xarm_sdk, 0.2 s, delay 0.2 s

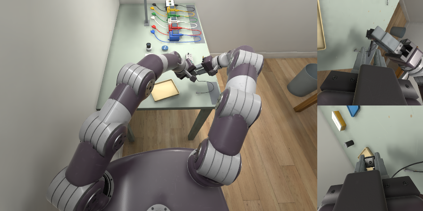R 582 -337 97, 36 64 -68, -33 -59 -73, 25. L 534 -301 130, 24 -62 -75, 11 -75 65, 24. Camera 10 -16 740, 51 -9 -86, -19 -98 0
right.set_servo_cartesian([581.7, -337.1, 97.0, -132.8, -0.1, -29.0])
right.set_gripper_position(222)
left.set_servo_cartesian([533.6, -300.6, 130.2, 139.0, -6.5, 13.8])
left.set_gripper_position(215)

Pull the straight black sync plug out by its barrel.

right.set_servo_cartesian([581.6, -337.1, 97.1, -132.8, -0.1, -29.0])
right.set_gripper_position(129)
left.set_servo_cartesian([539.3, -318.6, 112.7, 138.4, -6.3, 14.5])
